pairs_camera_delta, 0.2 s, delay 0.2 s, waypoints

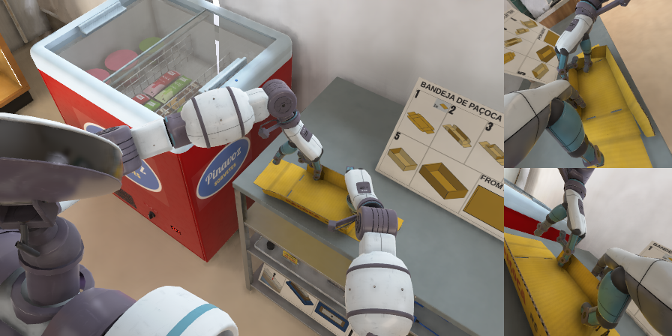R 281 72 1330, 5 23 97, 1 -97 23, 35, tips 18 24 145, 21 104 152, 9 55 93. L 133 0 1385, -16 56 81, -92 -38 8, 72, tips 21 5 153, 21 -121 154, 8 -54 93. Base. Camera 1122, -4 -62 -78

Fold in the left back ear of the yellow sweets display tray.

R: position x=+0 y=+3 z=+5 rotation rx=+0.3 ry=-0.1 rz=-0.1 grip=+3 thumb thumb_x=-1 thumb_y=-5 thumb_z=+1 index index_x=+1 index_y=-2 index_z=+0 middle middle_x=+0 middle_y=+0 middle_z=+0 | L: position x=-39 y=+1 z=+3 rotation rx=-0.2 ry=+0.3 rz=-0.1 grip=-1 thumb thumb_x=+1 thumb_y=-1 thumb_z=+0 index index_x=+0 index_y=+1 index_z=+1 middle middle_x=+0 middle_y=+0 middle_z=+0 | base forward=+0 left=+0 turn_left=+0.0
